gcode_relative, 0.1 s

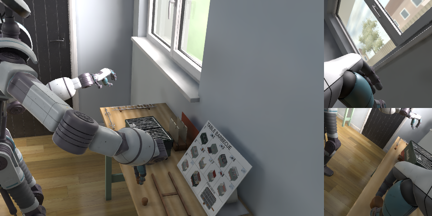R 522 -392 57, 0 0 -100, -1 100 0, 11, tips 21 37 153, 23 81 155, 9 55 80. L 649 550 184, 60 41 -69, -56 -40 -73, 24, tips 22 -36 153, 30 -80 155, 6 -81 155. Base. Camera 42 -1601 1053, 38 82 -43, 92 -39 7

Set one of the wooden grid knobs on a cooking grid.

T1 G91 G1 X1.1 Y12.0 Z8.1 A0.0 B0.0 C0.0 S0.0
